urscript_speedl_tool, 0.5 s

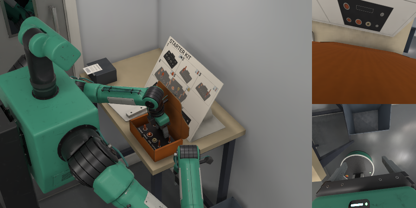R 111 1433 1152, 0 100 0, 56 0 -83, 110. L 22 1393 1454, 17 98 11, 51 1 -86, 55. Base. Camera 1436, 0 65 76, 100 0 0

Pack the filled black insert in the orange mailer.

speedl(in_tool([0.000, 0.000, 0.000, 0.00, 0.00, 0.00]), a=5) # right
rq_move(0) # right
speedl(in_tool([0.001, 0.001, 0.011, 0.00, 0.00, 0.00]), a=5) # left
rq_move(92) # left
set_base([0.000, 0.000, 0.000])
